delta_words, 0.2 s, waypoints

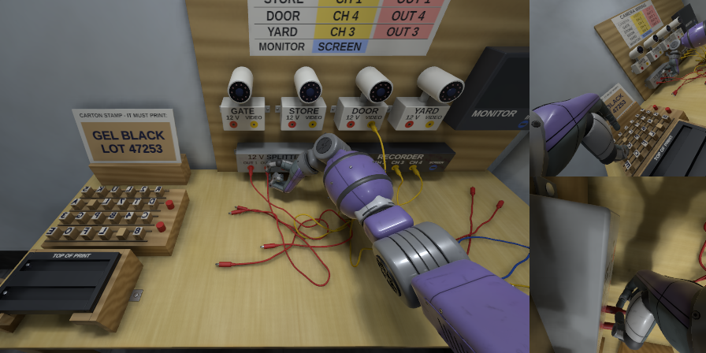R 0 448 505, -91 15 40, 8 98 -17, 0, tips 14 35 106, 19 55 108, 6 45 62, -10 43 56. L -460 293 204, 14 93 35, -35 38 -86, 17, tips 15 -24 124, 16 -69 125, 6 -43 74, -10 -40 66. Base. Head 0 43. Camera 516, 0 68 74, 100 0 0

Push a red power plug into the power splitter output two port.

R right 1 up 1 away 4 tipaway 0t505518490i504482487r500500500 L away 1 tipaway 0 close 1t500500500i500500500m499500500r500500500
